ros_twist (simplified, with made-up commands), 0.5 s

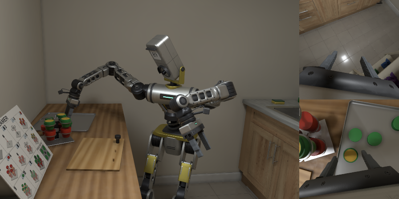R 269 -618 90, 26 -21 -94, -63 -78 0, 74. L 572 298 179, 11 58 -81, 98 -19 0, 72. Base. Camera 1516 439 607, -90 -36 -24, -38 92 4

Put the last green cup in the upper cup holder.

right_twist: {linear: {x: -0.005, y: -0.003, z: -0.049}, angular: {x: 0.00, y: 0.00, z: 0.00}}
right_gripper: {position: 0.074}
left_twist: {linear: {x: 0.000, y: 0.000, z: 0.000}, angular: {x: 0.00, y: 0.00, z: 0.00}}
left_gripper: {position: 0.072}
cmd_vel: {linear: {x: 0.000, y: 0.000}, angular: {z: 0.000}}
